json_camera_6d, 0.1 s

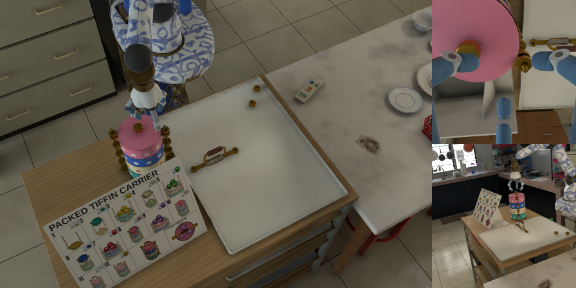R -197 -81 1409, 2 56 83, 100 6 -6, 63, tips 0 -37 142, 35 20 142, -35 20 143. Base. Camera 1419, -1 -55 -84
{"arm": {"position": [-0.197, -0.081, 1.409], "rotation": [0.087, -0.824, 0.560, 0.996, 0.062, -0.065], "gripper": 0.063, "thumb": [0.000, -0.037, 0.142], "index": [0.035, 0.020, 0.142], "middle": [-0.035, 0.020, 0.143]}, "base": [0.000, 0.000, 0.000]}

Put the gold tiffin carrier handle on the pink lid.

{"arm": {"position": [-0.147, -0.076, 1.431], "rotation": [0.344, -0.779, 0.524, 0.939, 0.274, -0.208], "gripper": 0.065, "thumb": [0.000, -0.039, 0.143], "index": [0.035, 0.020, 0.143], "middle": [-0.035, 0.020, 0.143]}, "base": [0.000, 0.000, 0.000]}
